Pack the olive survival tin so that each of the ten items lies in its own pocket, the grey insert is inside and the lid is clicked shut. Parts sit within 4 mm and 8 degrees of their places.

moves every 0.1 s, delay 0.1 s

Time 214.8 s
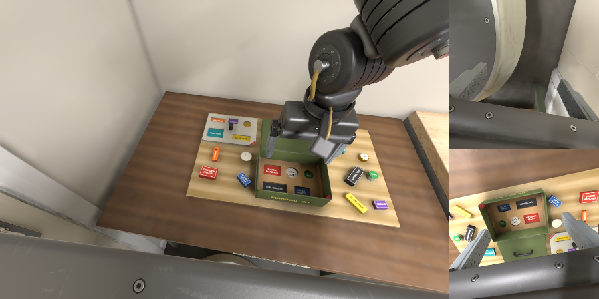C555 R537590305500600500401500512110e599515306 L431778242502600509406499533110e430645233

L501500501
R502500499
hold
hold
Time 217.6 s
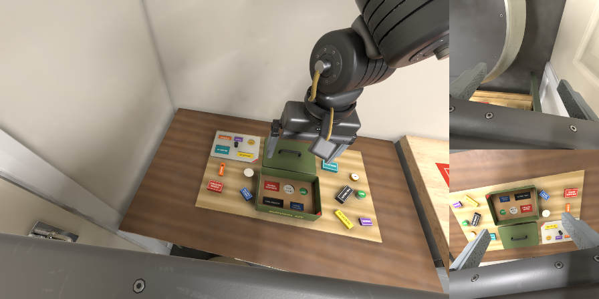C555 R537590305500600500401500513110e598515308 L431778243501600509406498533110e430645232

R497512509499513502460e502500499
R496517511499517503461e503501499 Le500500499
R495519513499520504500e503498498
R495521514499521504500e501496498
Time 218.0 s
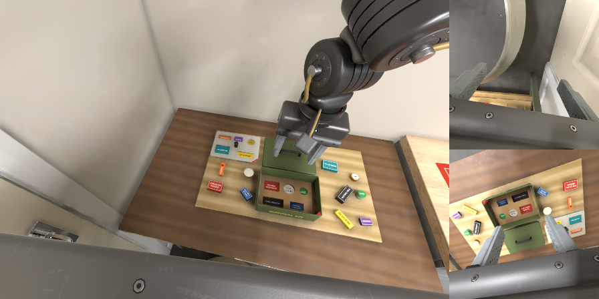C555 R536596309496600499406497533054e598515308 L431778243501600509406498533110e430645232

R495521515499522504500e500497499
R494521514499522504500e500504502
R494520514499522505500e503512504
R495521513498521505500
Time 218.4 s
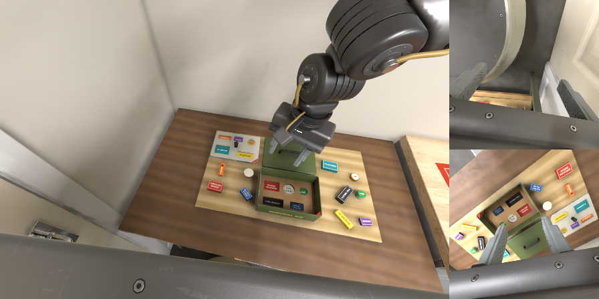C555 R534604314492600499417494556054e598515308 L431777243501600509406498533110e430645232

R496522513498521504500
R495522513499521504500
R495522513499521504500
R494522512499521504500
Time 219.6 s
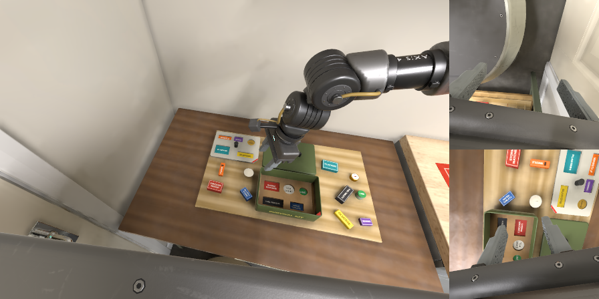C555 R528629328477597507489490599054e601541313 L431778243501600509406498533110e430645232

R495523509499521504500
R495524509498521504500
R495524509498521504500
R497524509499521504500
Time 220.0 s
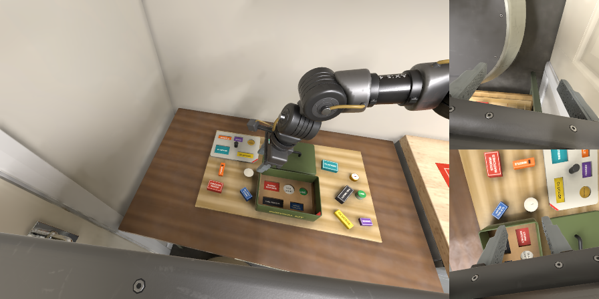C555 R527639331475596511517493598054e601551314 L431778243501600509406498533110e430645232

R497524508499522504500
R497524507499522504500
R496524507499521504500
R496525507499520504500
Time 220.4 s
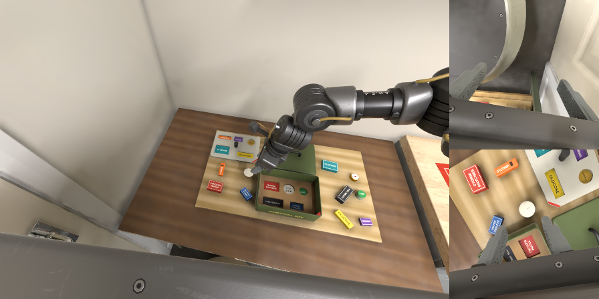C555 R525648334474595517545496589054e600560314 L431778243501600509406498533110e430645232

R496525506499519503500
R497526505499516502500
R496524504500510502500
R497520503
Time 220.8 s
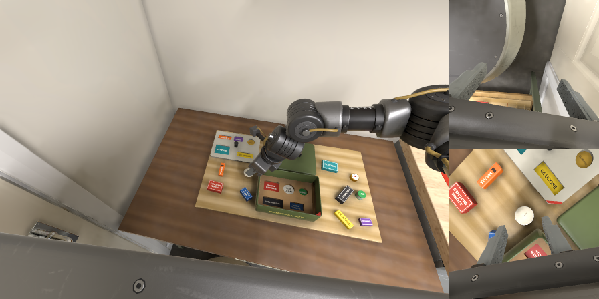C555 R524659337475594522565500576054e598571313 L431778243501600509406498533110e430645232

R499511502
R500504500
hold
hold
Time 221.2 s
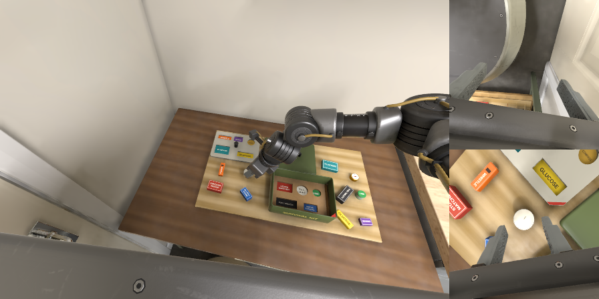C555 R523662337475594522566500575054e598573312 L431778243501600509406498533110e430645232

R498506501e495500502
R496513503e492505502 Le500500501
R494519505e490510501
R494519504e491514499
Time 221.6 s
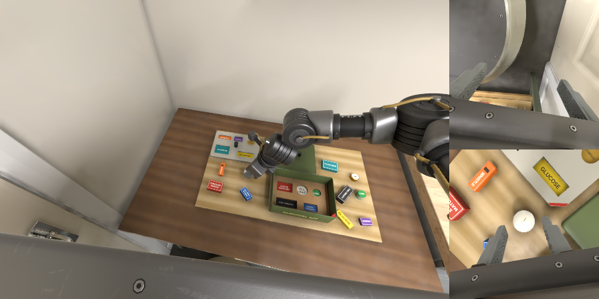C555 R522666338475594522566500575054e596575313 L431778243501600509406498533110e430645232

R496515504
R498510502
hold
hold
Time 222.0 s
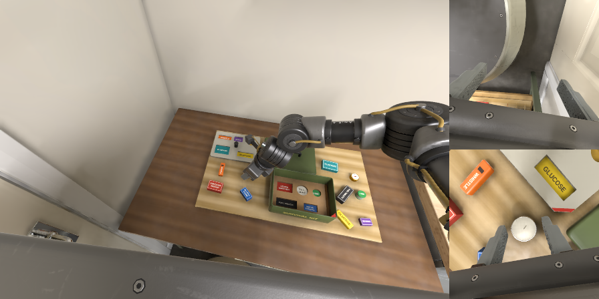C555 R521670339475594522566500575054e594578312 L431778243501600509406498533110e430645232

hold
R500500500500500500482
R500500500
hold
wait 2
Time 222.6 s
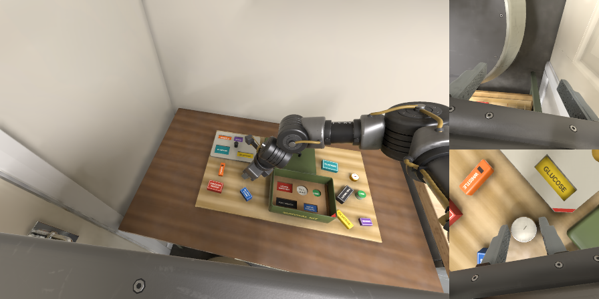C555 R521670339475594522566500575038e594578312 L431778243501600509406498533110e430645232

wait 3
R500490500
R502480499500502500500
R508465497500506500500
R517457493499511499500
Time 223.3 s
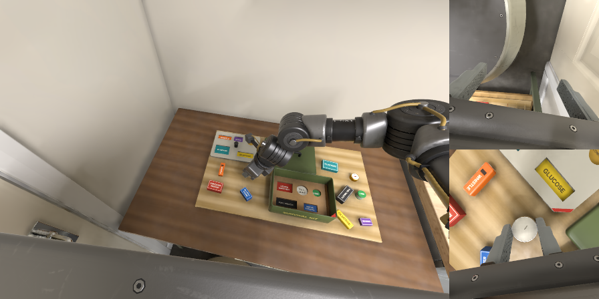C555 R521667339475594522566500575037e594576313 L431778243501600509406498533110e430645232

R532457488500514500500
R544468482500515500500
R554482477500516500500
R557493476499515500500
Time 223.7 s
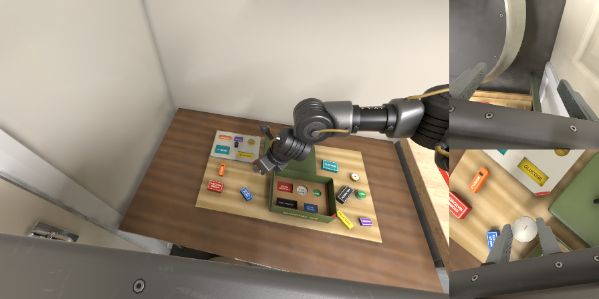C555 R534651334479594527579500561037e609566309 L431778243502600509406499533110e430645232

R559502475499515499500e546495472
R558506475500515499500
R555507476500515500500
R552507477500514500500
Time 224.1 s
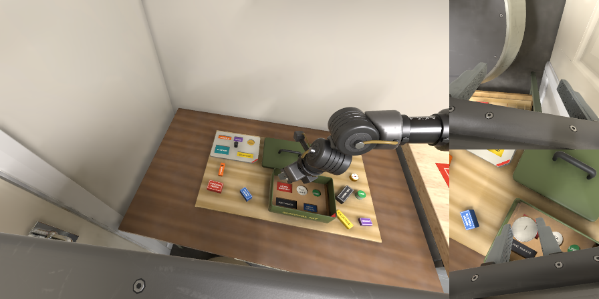C555 R553651326485594530588500547037e621565301 L431778243501600509406498533110e430645233

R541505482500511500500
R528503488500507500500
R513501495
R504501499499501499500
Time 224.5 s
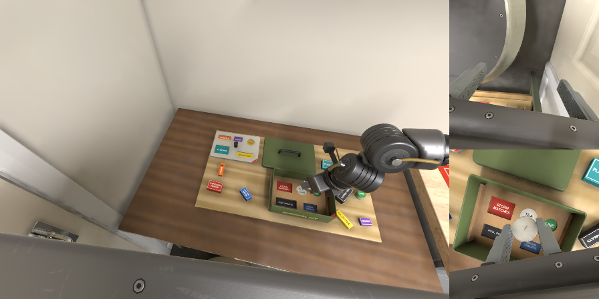C555 R570653319489594532595500532037e635566287 L431778243501600509406498533110e429645233

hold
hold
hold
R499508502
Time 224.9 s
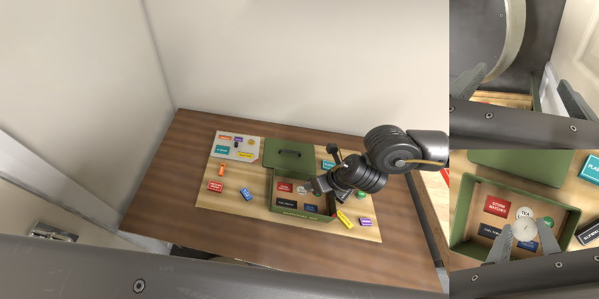C555 R571654318490594531595500532037e635566287 L431778243501600509406499533110e430645233

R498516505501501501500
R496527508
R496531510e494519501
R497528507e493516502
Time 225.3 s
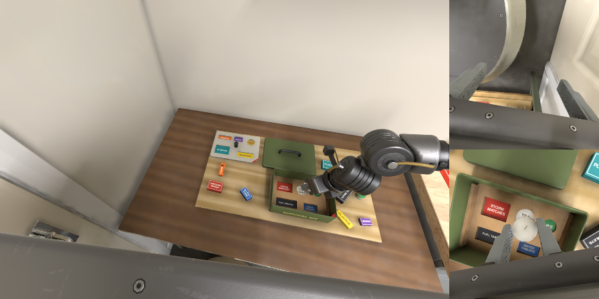C555 R570659320489594532595500531037e634570287 L431778243501600509406498533110e430645233

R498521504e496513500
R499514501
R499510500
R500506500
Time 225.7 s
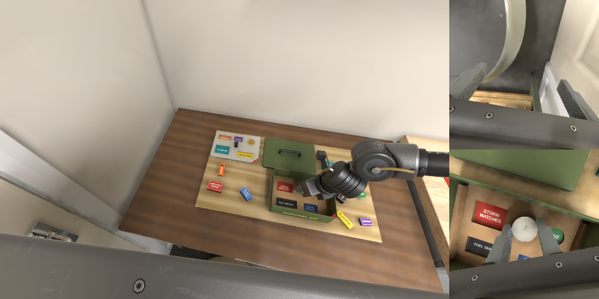C555 R569668322489594532595500531037e632576287 L431777243501600509406498533110e429645232

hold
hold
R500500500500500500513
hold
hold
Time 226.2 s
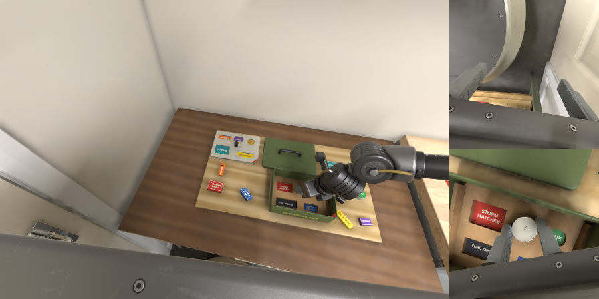C555 R569669322489594532595500531037e632576287 L431777243501600509406498533110e429645232

hold
R500500500
hold
R500499500
R501491499
R499482497
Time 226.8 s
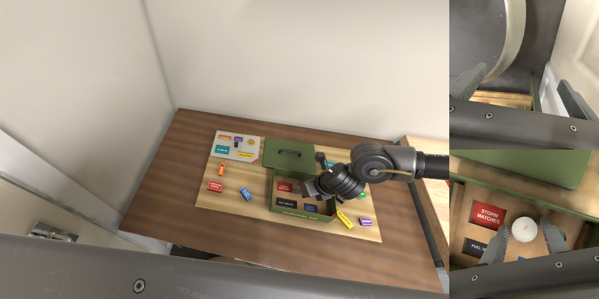C555 R569669322489594532595500531050e632576287 L431777243501600509406498533110e429645232

R488471494500499500500
R474466491500498500490
R458469491500496500500
R447477492499494499500
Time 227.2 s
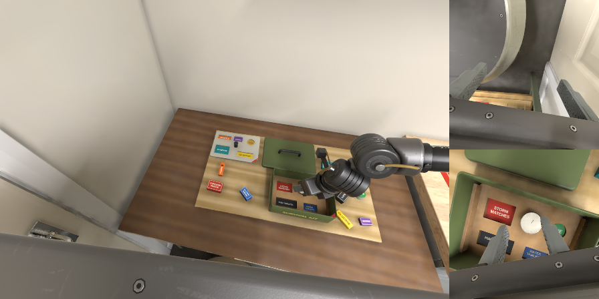C555 R565660320489594532595501532047e630571291 L431777243501600509406498533110e429645232

R440485493499492499500e440489549
R439489493499492499500
R439494492499492500500
R440498493499493500500
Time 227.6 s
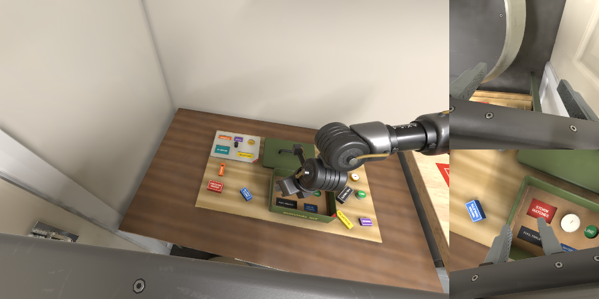C555 R544653317487594530591500541040e611567307 L431778243501600509406498533110e430645232

R446510495500493500500
R454521498500493500500
R470526500500494500500
R485522502500496500500
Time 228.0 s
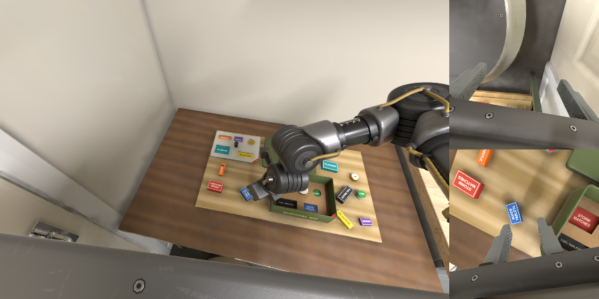C555 R522657315484595528587500550040e587574316 L431778243502600509406499533110e430645232

R496512502
R500505501
hold
hold
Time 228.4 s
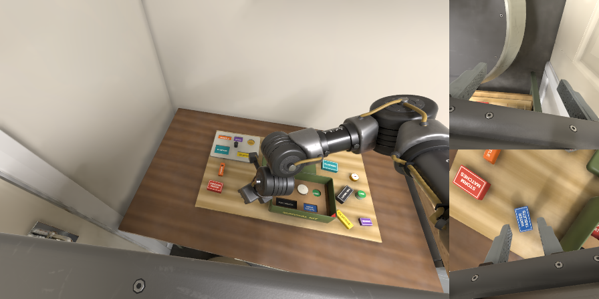C555 R519662316483595528585500552040e586577315 L431778243501600509406498533110e429645232

hold
R499506501
R497513503
R496519505499499500500
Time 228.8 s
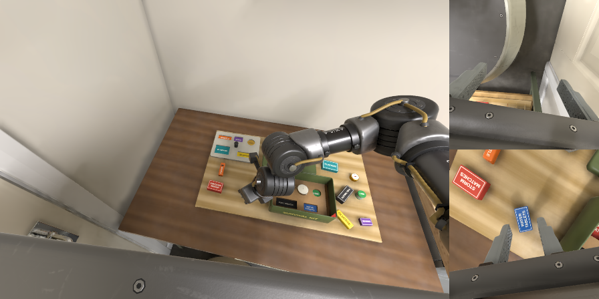C555 R519662316483595528585500552040e587577315 L431778243501600509406498533110e430645232

R496519506e500510497
R497515504e499508497
R498509503 Le500500500
R499504501
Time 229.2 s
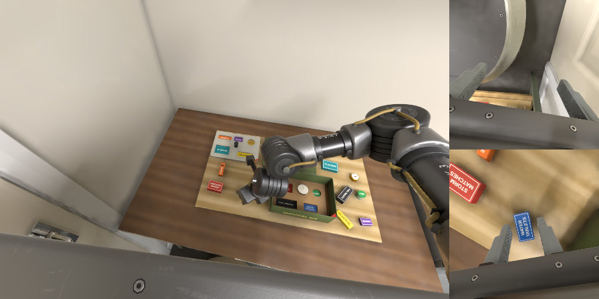C555 R518670318483595527585500553040e586582313 L431778243501600509406498533110e430645233

hold
hold
R500500500500500500482
hold
hold
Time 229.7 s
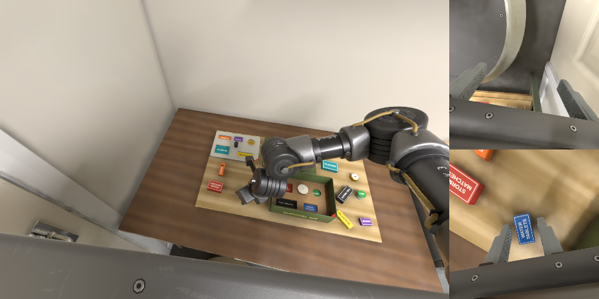C555 R517670318483595527585500553040e586582313 L431778243501600509406498533110e430645232

hold
hold
R500500500500500500497
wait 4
R500491500
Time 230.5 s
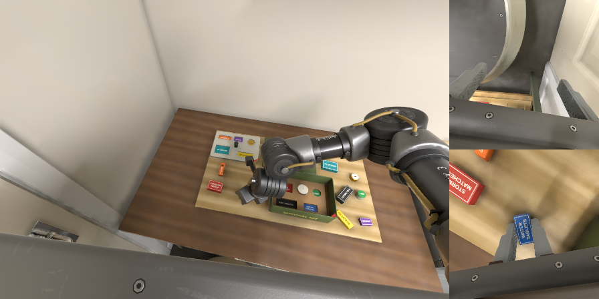C555 R517670318483595527585500553023e586582313 L431778243501600509406498533110e430645232

R502481499500498500500
R507466498500492500500
R515458496500486500500
R528457493500482500500
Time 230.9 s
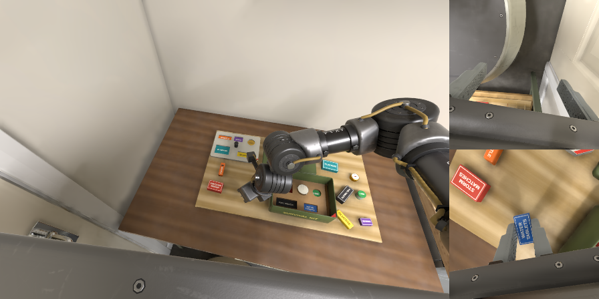C555 R520659317480595525580500560023e590574315 L431778243502600509406499533110e430645232

R541464490500481500500
R551476488500480500500
R556486488500480500500e571487463
R558496486500480500500e570492455
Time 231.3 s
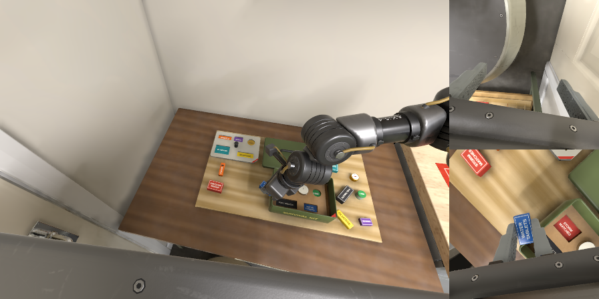C555 R535649314475595521564500577023e606566310 L431778243501600509406498533110e430645232

R558500486500481500500
R558502486500481500500
R558503487500481500500
R556505487500481500500
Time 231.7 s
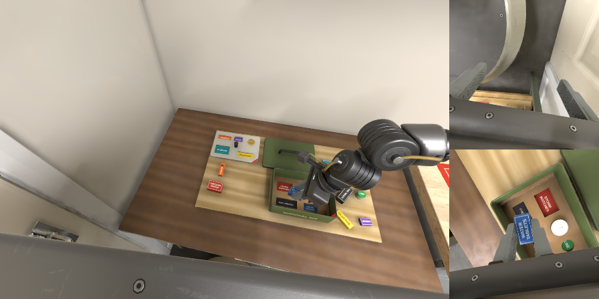C555 R557649309471595514543500590023e632564291 L431778243501600509406498533110e430645232

R550508488500482500500
R537510491500486500500
R522511495500491500500
R509508498500495500500
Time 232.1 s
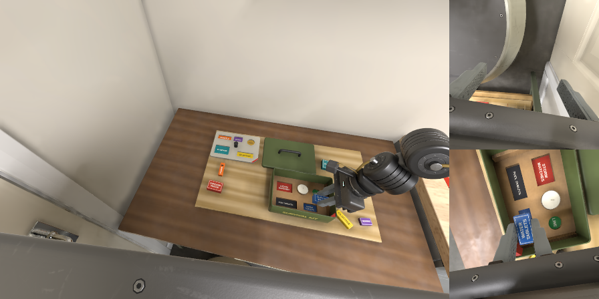C555 R574652305468595508523500597023e645563273 L431778243501600509406498533110e429645233

hold
hold
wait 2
R498508500
R495517501500500499500
